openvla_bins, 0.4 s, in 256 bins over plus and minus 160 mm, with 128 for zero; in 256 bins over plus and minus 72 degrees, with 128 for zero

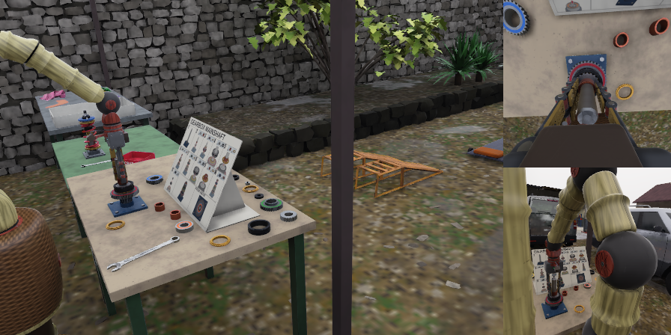R -488 32 1566, 6 94 34, 47 27 -84, 35. Base. Camera 670, -7 -93 -35

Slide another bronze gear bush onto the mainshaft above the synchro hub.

128 131 130 128 128 128 0 128 128 128
